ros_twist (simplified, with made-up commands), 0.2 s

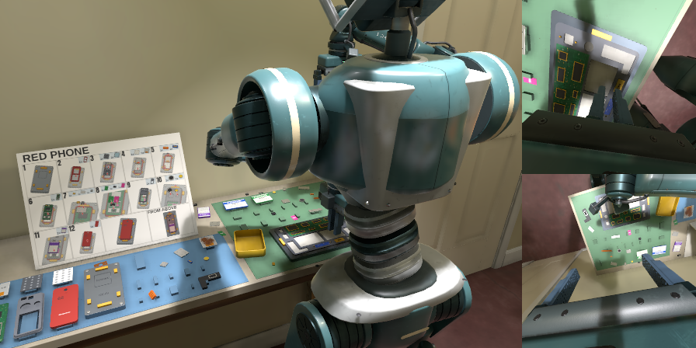R 395 -130 366, 0 0 -100, 0 100 0, 110. L 260 -69 46, 0 2 -100, -99 -11 0, 15. Base. Camera -518 461 656, 84 -34 -44, -37 -93 0

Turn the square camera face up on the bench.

right_twist: {linear: {x: 0.000, y: 0.000, z: 0.000}, angular: {x: 0.00, y: 0.00, z: 0.00}}
right_gripper: {position: 0.110}
left_twist: {linear: {x: 0.170, y: 0.085, z: 0.032}, angular: {x: 0.00, y: -0.01, z: 1.18}}
left_gripper: {position: 0.022}
cmd_vel: {linear: {x: 0.000, y: 0.000}, angular: {z: 0.00}}
